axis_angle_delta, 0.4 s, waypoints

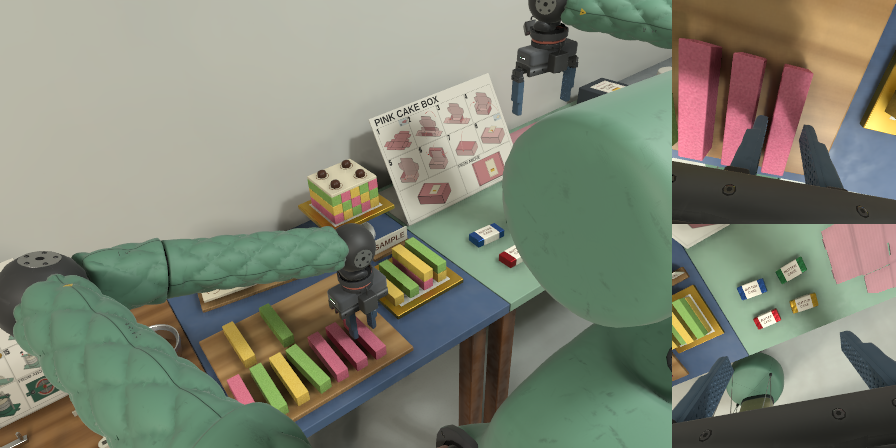R 790 -463 1143, 1 0 -100, 0 -100 0, 110. L 661 37 830, 0 0 -100, 21 -98 0, 34. Camera -81 269 1642, 79 -22 -58, -35 -93 -12

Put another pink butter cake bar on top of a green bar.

right position: 0.1 0.0 0.0
left position: 0.0 0.0 -2.1; rotation: -0.02 0.97 0.26 0.1
